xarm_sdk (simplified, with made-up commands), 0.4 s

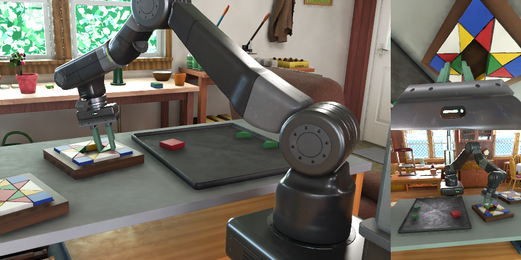R 673 217 909, -12 -18 -98, 53 82 -21, 28. Base. Camera -445 547 1278, 84 -47 -26, -48 -87 2
arm.set_servo_cartesian([672.8, 217.3, 908.6, -167.8, -0.1, 146.9])
arm.set_gripper_position(214)
base.move(0.0, 0.0, 0.0)

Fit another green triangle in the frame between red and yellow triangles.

arm.set_servo_cartesian([672.8, 217.4, 908.6, -167.9, -0.1, 146.9])
arm.set_gripper_position(330)
